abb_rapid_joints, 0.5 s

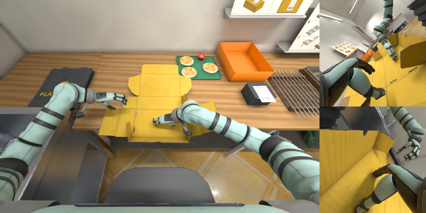R joints 35 34 -55 103 68 -61 -13, 393 -24 832, 21 1 -98, 7 100 3, 81, tips 13 -11 103, 17 86 105, 4 88 105. L joints 20 44 -15 98 117 -76 -38, 445 193 927, 11 -36 -93, -25 89 -38, 50, tips 13 -9 104, 17 -70 105, 4 -73 105. Torso joints 308. Base. Head 0 52. Camera 95 0 1426, 57 0 -82, 0 -100 0
T_ROB_R: MoveAbsJ [35.1,33.8,-54.7,103.4,68.2,-60.9,-13.4], vmax, fine, tool0;
T_ROB_R: g_MoveTo 80.6;
T_ROB_R: Set_thumb [12.9,-11.3,103.0];
T_ROB_R: Set_index [17.5,86.5,104.9];
T_ROB_R: Set_middle [3.7,88.3,105.4];
T_ROB_L: MoveAbsJ [20.2,43.9,-15.2,97.5,116.8,-75.6,-38.3], vmax, fine, tool0;
T_ROB_L: g_MoveTo 50.5;
T_ROB_L: Set_thumb [12.9,-8.7,104.3];
T_ROB_L: Set_index [17.4,-70.4,105.2];
T_ROB_L: Set_middle [3.8,-73.2,105.0];
Set_torso [308.1];
Set_base [0.0,0.0,0.0];
Set_head [-0.1,51.9];

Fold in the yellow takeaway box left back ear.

T_ROB_R: MoveAbsJ [34.1,33.4,-54.8,101.5,68.1,-58.6,-15.9], vmax, fine, tool0;
T_ROB_R: g_MoveTo 71.8;
T_ROB_R: Set_thumb [21.9,12.7,106.9];
T_ROB_R: Set_index [18.0,74.4,107.5];
T_ROB_R: Set_middle [3.7,89.6,105.8];
T_ROB_L: MoveAbsJ [23.1,26.0,-2.0,70.9,118.2,-61.8,-64.2], vmax, fine, tool0;
T_ROB_L: g_MoveTo 50.8;
T_ROB_L: Set_thumb [13.0,-7.3,104.3];
T_ROB_L: Set_index [17.4,-70.7,105.1];
T_ROB_L: Set_middle [3.8,-71.1,105.0];
